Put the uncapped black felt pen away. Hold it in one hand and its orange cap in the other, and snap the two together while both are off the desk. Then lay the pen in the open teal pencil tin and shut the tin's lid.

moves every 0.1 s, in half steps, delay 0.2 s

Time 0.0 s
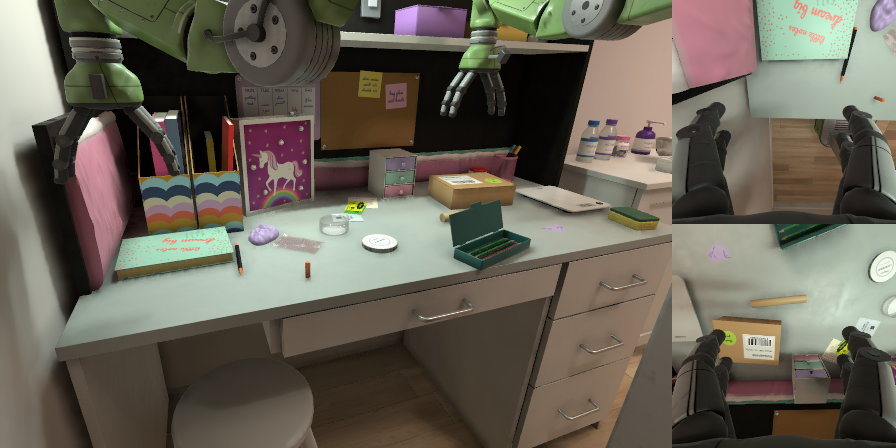C522 R588516500500600500406500466126t518426647i518574647m482574647r482426647e612469428 L420531394500600500594500534126t518574647i518426647m482426647r482574647e488487363

R504498498 L504498498
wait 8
R503504497 L504498498500502500500t500499500i500501500m500501500r500499500
R508522488503496503500t500506500i500494500m500494500r500506500 L508502503500514500500t500494500i500506500m500506500r500494500
R514546477506492504500t500512500i500489500m500489500r500511500 L516510507502528499500t500488500i500512500m500512500r500488500
R521574461507486508500t500511500i500489500m500489500r500511500 L523516510502544499500t500489500i500512500m500512500r500488500
R523592452510482509500t500509499i500489499m500489499r500511499 L528522515502556499500t500491500i500511500m500511500r500489500
R518602443512480508500t500506500i500489500m500489500r500511500 L533526517502566499500t500494500i500511500m500511500r500489500
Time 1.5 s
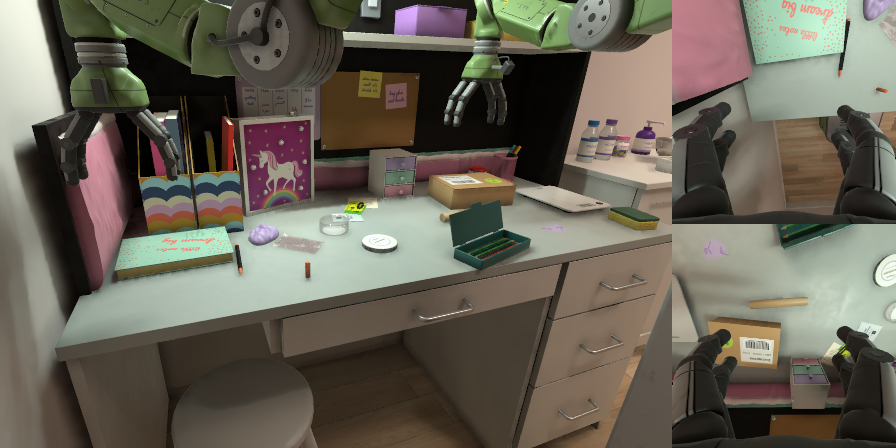C522 R589522498499600502407500463120t518432647i518568647m482568647r482432647e614474424 L421532395501600500597499524119t518568647i518432647m482432647r482568647e489488363

R505600438512480508500t500505500i500489500m500489500r500511500 L534528519503570497500t500495500i500511500m500511500r500489500
R479584428513480505500t500506500i500488500m500488500r500512500 L534530521503574497500t500495500i500511500m500511500r500489500
R452564425514482503500t500507500i500489500m500489500r500511500 L534532519504574498500t500493500i500511498m500511498r500489498
R429542421513484501500t500508500i500489500m500489500r500511500 L533532517502574499500t500492499i500511493m500511493r500489493
R416526420511486500500t500508500i500488500m500488500r500512500 L534530519503574501500t500491499i500512488m500512488r500488488
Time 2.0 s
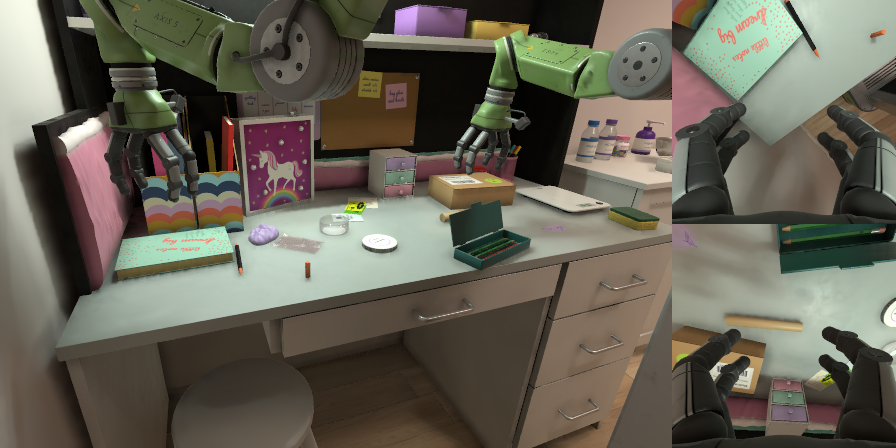C522 R590547482491599511415498447091t518444647i518551647m482551647r482449647e620491402 L429540400503600501593498463090t518556647i518449647m482449647r482551647e494491363

R410516422512486502500t500508500i500488500m500488500r500512500 L534530519504574500500t500491498i500512486m500512486r500488486
R411516424510486503500t500509500i500488500m500488500r500512500 L536530520504574500500t500491495i500511490m500511490r500489490
R411516424510484504500t500509500i500488500m500488500r500512500 L536530520503574501500t500491492i500511495m500511495r500489495
R411516424511484506500t500511500i500488500m500488500r500512500 L534530521503574501500t500490487i500510498m500510498r500490498
R411516424509486507500t500512500i500493500m500493500r500507500 L534528519503574501500t500489489i500506499m500506499r500494499
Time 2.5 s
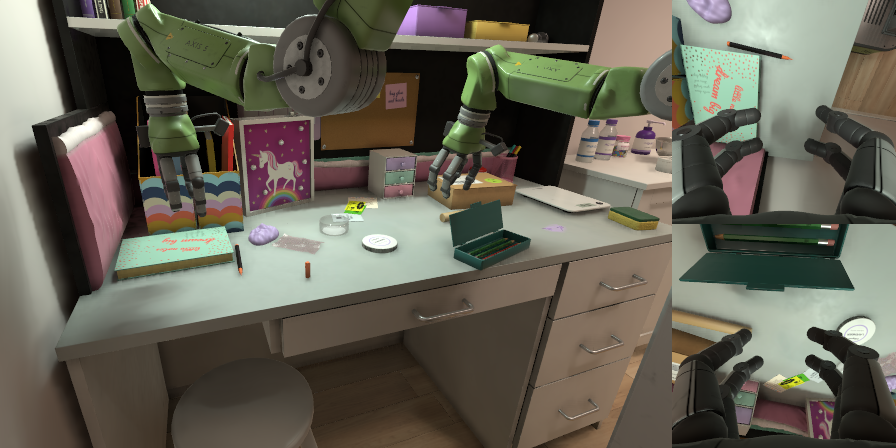C522 R568555461488597521424505436061t518456647i518534647m482534647r482466647e621497386 L438549405504600501548499412058t518542644i518469632m482469632r482531632e500494364

R408516423508486510500t500512500i500494500m500494500r500506500 L534528519503574501500t500491493i500505500m500505500r500495500
R408516423509484511500t500512500i500496500m500496500r500504500 L534530519503574501500t500493497i500505500m500505500r500495500
R411516424507482512500t500503499i500494498m500494498r500506498 L534530519503574503500t500493499
R411514424505482513500t500510497i500482494m500482494r500518494 L535530518502574504500t500494500
R409514425505484513500t500504500i500499500m500499500r500501500 L534528519502574504500t500495500
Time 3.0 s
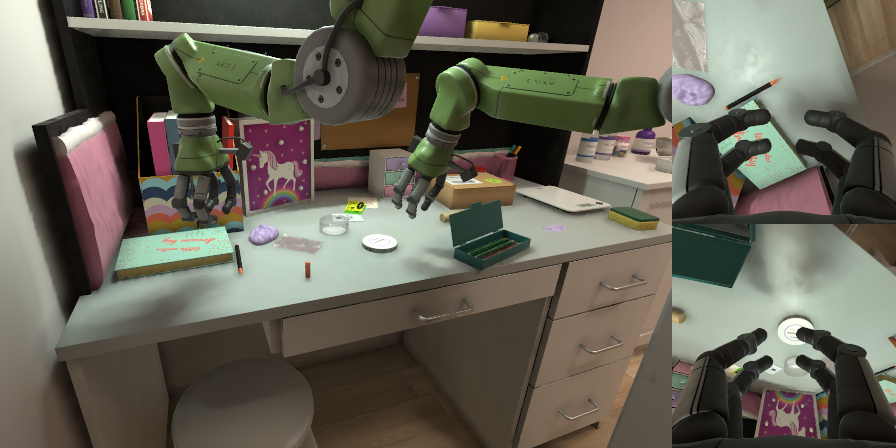C522 R543560441479594528433508426032t518474647i518522647m482522647r482478647e621499381 L446557411504600501480501402032t518527631i518479631m482479631r482521631e506497364

R409516425503482514500t500507498i500493498m500493498r500507498 L534528519501574502500t500496500
R410516427502482516500t500499502i500509503m500509503r500491503 L533528517501572502500t500500499i500502499m500502499r500498499
R415514429502482516500t500499501i500506502m500506502r500494502 L528524517502564504500t500497498i500506497m500506497r500494497
R421512433500484515500 L525520514502554504500t500498500i500499500m500499500r500501500
R438508448500486511500 L521514509501542502500i500498501m500498501r500502501
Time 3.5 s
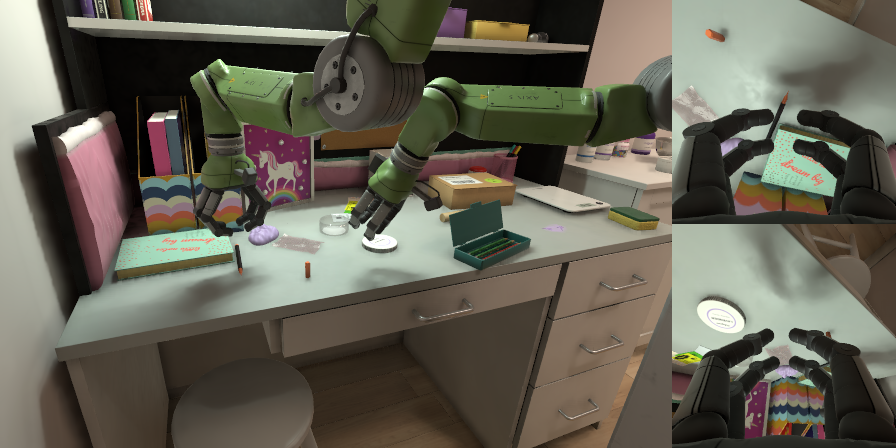C522 R515565418462588528446504416018t518481646i518515645m482515645r482485645e614500380 L455567417501600500418501443022t518521630i518482630m482482630r482518630e511498365

R457506464499490509500 L515510505500530500500
R478502483 L508504503500516500500
R494498496
hold
hold
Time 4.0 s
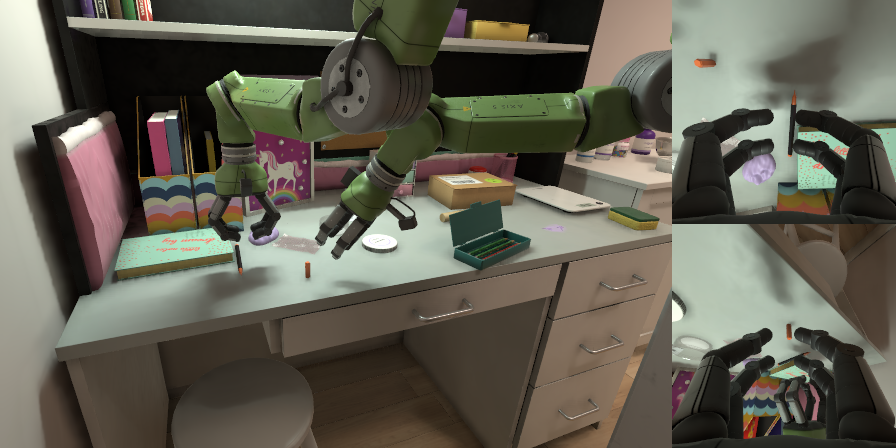C522 R502567407453585524454500411023t518480647i518520647m482520647r482480647e607499379 L459570419500600499405500469020t518518630i518482630m482482630r482518630e513499365

hold
hold
L504498498
R504498498 L504496498
L504496498
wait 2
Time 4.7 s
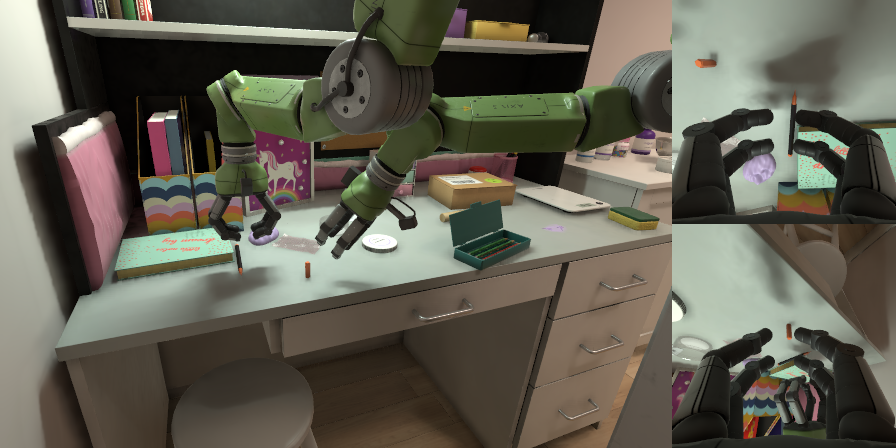C522 R502567408453585524454500411023t518480647i518520647m482520647r482480647e607499379 L459570419500600500405500469020t518518630i518482630m482482630r482518630e513499365

hold
R502504499 L502502499
R502516499e498514501 L502514499e500516500
R502528499e498528501 L502528499e500532500
R502530499e500534500 L502530499e500536500
R502518499e500522500 L502518499e500522500
hold
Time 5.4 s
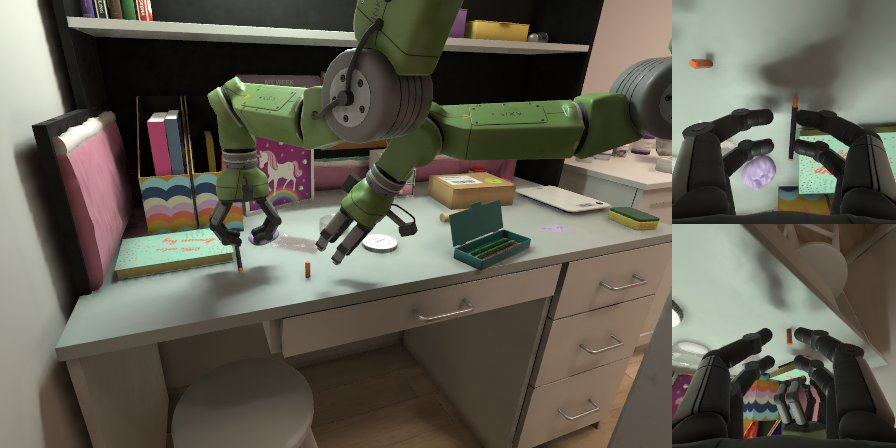C522 R503570407453585524454500411023t518480647i518520647m482520647r482480647e607502379 L459574419500600500405500469020t518518630i518482630m482482630r482518630e513503365

hold
hold
hold
hold
R493500503504500505500 L493508499
